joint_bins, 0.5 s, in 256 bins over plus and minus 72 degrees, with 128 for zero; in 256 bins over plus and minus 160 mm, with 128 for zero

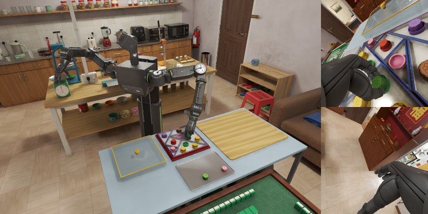R joints 52 117 -29 118 109 -69 13, 358 -440 400, 0 0 -100, 100 0 0, 81, tips 13 -10 103, 18 89 104, 3 90 105, -11 90 102, -24 88 86. L joints 75 130 -124 120 103 -11 -36, 191 491 39, 0 0 -100, -100 5 0, 24, tips 12 -18 104, 20 -55 105, 5 -54 105, -8 -35 50, -18 -34 45. Torso joints 732. Base. Camera 1255 842 934, -76 -40 -50, -45 89 -4

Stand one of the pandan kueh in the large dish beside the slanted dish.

128 128 128 128 128 128 128 255 128 128 128 128 128 128 128 128 128 128 128 128 128 128 128 127 129 130 129 128 127 128 99 128 135 129 128 123 129 128 123 129 128 128 128 128 128 128 128 128 128 128
